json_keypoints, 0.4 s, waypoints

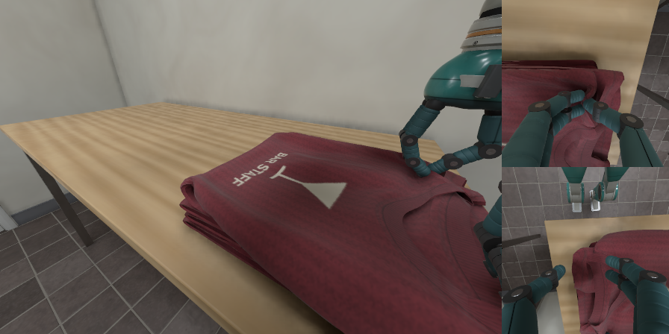R 316 -92 114, 0 7 -100, 2 100 7, 58, tips 0 -38 146, 12 37 147, -12 37 147. L 526 -57 92, -2 2 -100, -1 -100 -2, 0, tips 0 6 142, 12 -9 145, -12 -8 145. Base. Head 32 29. Camera 183 48 220, 75 46 -48, 52 -85 0
{"right": {"points": [315.9, -100.5, 233.2, 315.4, -130.9, 110.7, 316.9, -52.9, 116.3], "thumb": [0.0, -38.0, 145.5], "index": [11.5, 37.3, 146.8], "middle": [-11.5, 37.2, 146.7]}, "left": {"points": [528.2, -60.0, 211.5, 525.9, -67.4, 91.3, 526.2, -47.5, 91.7], "thumb": [0.0, 5.7, 141.9], "index": [11.5, -8.8, 144.7], "middle": [-11.5, -7.6, 144.6]}, "base": [0.0, 0.0, 0.000], "head": [0.551, 0.498]}

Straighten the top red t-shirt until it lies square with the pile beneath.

{"right": {"points": [316.4, -99.9, 233.2, 315.8, -131.0, 110.9, 316.7, -52.8, 116.1], "thumb": [0.0, -37.8, 145.5], "index": [11.5, 36.9, 146.8], "middle": [-11.5, 36.7, 146.6]}, "left": {"points": [538.1, -61.8, 211.5, 536.0, -69.5, 91.3, 536.2, -49.2, 91.7], "thumb": [0.0, -15.1, 129.5], "index": [11.5, 10.0, 135.4], "middle": [-11.5, 10.4, 135.0]}, "head": [0.550, 0.498]}
